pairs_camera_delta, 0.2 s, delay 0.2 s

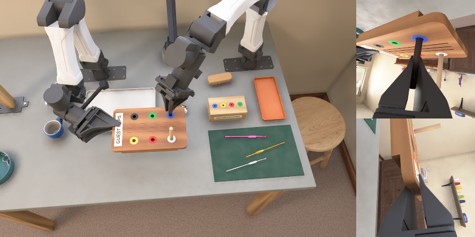R -183 17 881, 86 45 -25, -1 -48 -88, 11. L -24 -28 856, -48 79 37, 73 60 -32, 9. Camera 950, -3 -47 -88

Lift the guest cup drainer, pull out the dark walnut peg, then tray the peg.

R: position x=-1 y=+1 z=-1 rotation rx=+0.1 ry=+0.2 rz=+0.3 grip=-10 | L: position x=-1 y=+1 z=-5 rotation rx=+0.6 ry=+1.2 rz=-0.7 grip=-9
